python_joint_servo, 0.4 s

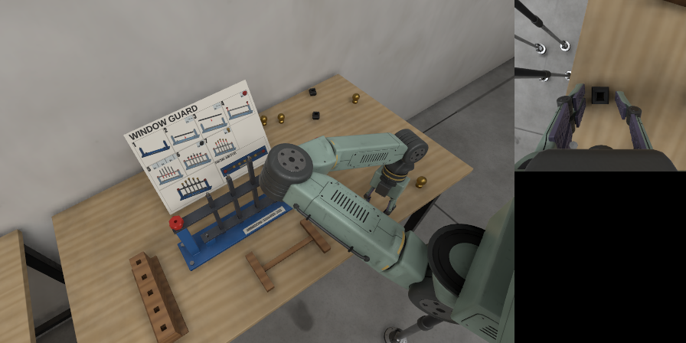R joints -9 106 99 135 77 86 -28, 417 -224 28, 2 26 -97, 100 -8 0, 51. Torso joints 595. Base. Camera 350 318 874, 43 -42 -80, -78 -62 -9
arm.servo_j([-0.153, 1.854, 1.722, 2.352, 1.344, 1.497, -0.483])
arm.gripper.move(0.051)
torso.move(0.595)
base.move(0.000, 0.000, 0.000)

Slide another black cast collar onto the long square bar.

arm.servo_j([-0.156, 1.853, 1.724, 2.356, 1.349, 1.495, -0.483])
arm.gripper.move(0.010)
